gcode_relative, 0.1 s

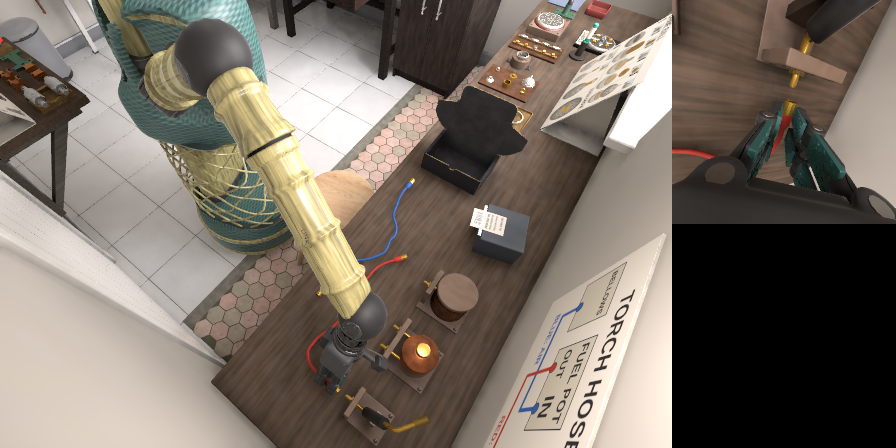R 743 -729 61, -13 -41 -90, -26 -87 43, 15. Base. Camera 805 -814 889, -20 47 -86, 93 37 -2

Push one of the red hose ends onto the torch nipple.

G91 G1 X0.6 Y0.5 Z0.4 A0.0 B0.0 C0.0 S0.0
